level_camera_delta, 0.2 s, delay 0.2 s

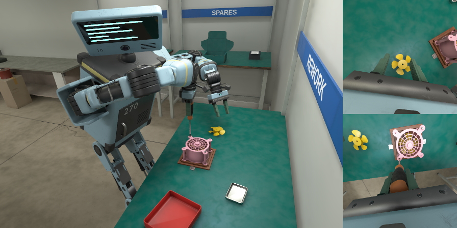R 55 523 956, -3 100 -2, -27 -2 -96, 30. L 252 627 1104, 22 87 -43, -89 0 -45, 55. Base. Camera 751, -3 49 87, 100 6 0

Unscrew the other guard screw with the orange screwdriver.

R499506500500389502470 L500500500 B500500500
